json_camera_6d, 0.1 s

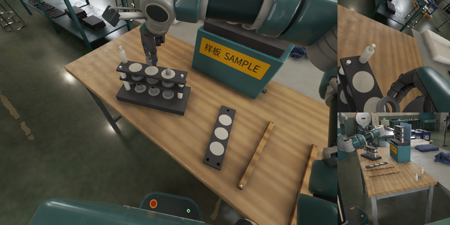R -57 -185 482, 2 56 83, -33 -78 53, 34, tips 15 21 124, 23 71 125, 6 70 125, -10 43 56, -22 42 51. Base. Camera 504, 0 -55 -84
{"arm": {"position": [-0.057, -0.185, 0.482], "rotation": [-0.944, 0.283, -0.169, -0.330, -0.778, 0.534], "gripper": 0.034, "thumb": [0.015, 0.021, 0.124], "index": [0.023, 0.071, 0.125], "middle": [0.006, 0.070, 0.125], "ring": [-0.010, 0.043, 0.056], "little": [-0.022, 0.042, 0.051]}, "base": [0.000, 0.000, 0.000]}

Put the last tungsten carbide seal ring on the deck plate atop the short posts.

{"arm": {"position": [-0.066, -0.179, 0.498], "rotation": [-0.943, 0.285, -0.171, -0.332, -0.783, 0.525], "gripper": 0.019, "thumb": [0.017, 0.042, 0.119], "index": [0.022, 0.059, 0.122], "middle": [0.006, 0.061, 0.122], "ring": [-0.010, 0.044, 0.056], "little": [-0.021, 0.041, 0.051]}, "base": [0.000, 0.000, 0.000]}
